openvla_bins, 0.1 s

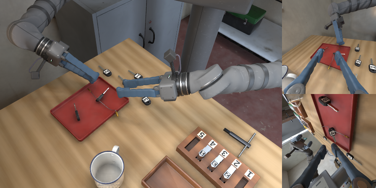R -163 -58 820, 82 51 27, -40 16 90, 17. L -48 -17 731, -94 6 34, 28 -45 85, 40. Camera 1586, 3 -62 -78

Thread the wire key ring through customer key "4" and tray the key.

123 121 121 129 128 128 35 128 128 128 128 128 128 82
